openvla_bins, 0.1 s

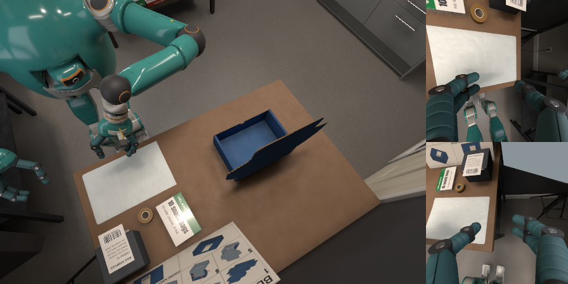R -528 134 643, 42 70 57, -81 57 -10, 54, tips 0 -37 145, 12 34 146, -12 34 146. L -308 33 689, -31 68 66, -83 14 -53, 60, tips 0 39 145, 12 -38 147, -12 -38 147. Base. Camera 808, 1 -40 -92

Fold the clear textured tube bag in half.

128 128 128 128 128 128 109 128 128 128 128 128 128 128 128 128 128 128 128 128 128 128 122 128 128 128 128 128 128 128 128 128 127 123 128
